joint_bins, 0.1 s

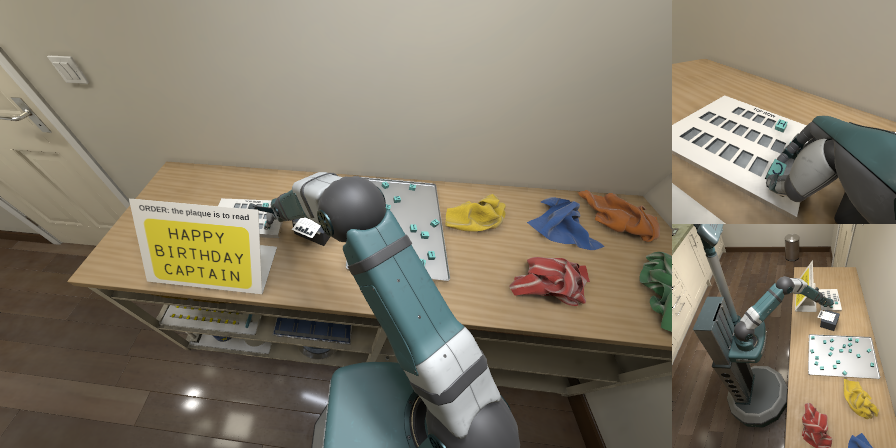R joints -40 53 83 3 48, 578 483 38, -13 48 -87, 99 6 -11, 10, tips 15 28 124, 15 62 125, 7 45 63. Torso joints 620. Base. Camera 16 182 747, 63 7 -77, 12 -99 0

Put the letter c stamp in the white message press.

128 128 131 121 128 0 128 128 128 128 128 128 128 128 128 128 128 128 128
